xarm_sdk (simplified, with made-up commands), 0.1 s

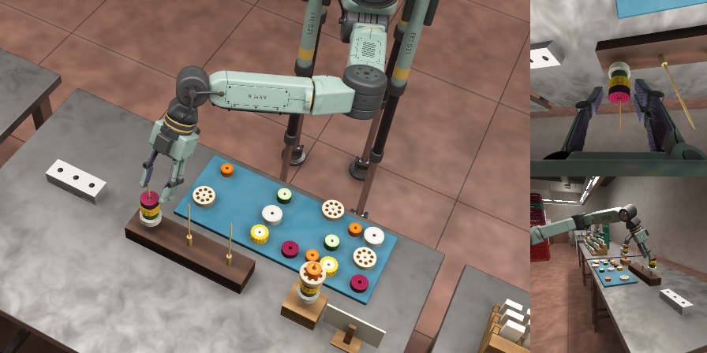R 803 -372 164, 46 -20 -86, 41 91 0, 51. Base. Camera 1695 -48 1457, -60 -6 -80, -20 98 8
arm.set_servo_cartesian([802.6, -372.0, 164.3, 179.7, 30.4, 155.9])
arm.set_gripper_position(359)
base.move(0.0, 0.0, 0.0)

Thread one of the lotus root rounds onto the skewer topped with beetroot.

arm.set_servo_cartesian([772.9, -349.5, 141.9, 179.7, 30.3, 156.3])
arm.set_gripper_position(386)
base.move(0.1, 0.1, 0.0)
